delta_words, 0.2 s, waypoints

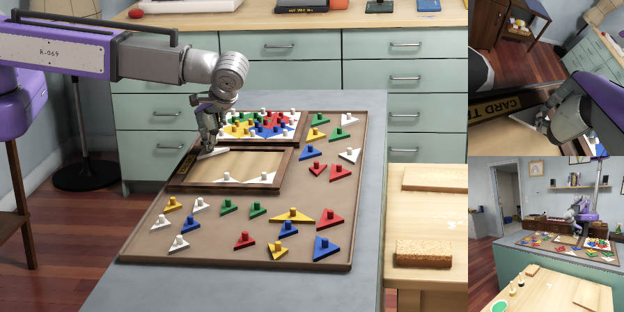R -98 645 1709, 0 100 1, -45 -1 89, 0, tips 16 39 121, 16 62 122, 7 32 74, -8 29 67, -17 31 59. Base. Camera 688, -2 37 93, 100 6 0

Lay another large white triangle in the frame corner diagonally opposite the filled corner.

R left 1 down 1 away 2 ccw 1t501506498i501495499m500500500r500500499l500500500 B500500500
